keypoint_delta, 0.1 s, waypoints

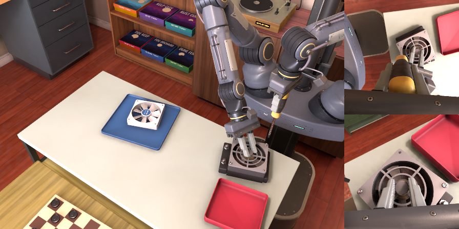R 270 881 682, 32 77 -56, -87 0 -50, 24. L 329 685 710, 1 100 0, -71 1 -70, 31. Base. Camera 963, 0 72 70, 100 0 0

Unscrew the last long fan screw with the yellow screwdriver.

R501499500486500493509499507 L487491483500499533500499466 B500500500
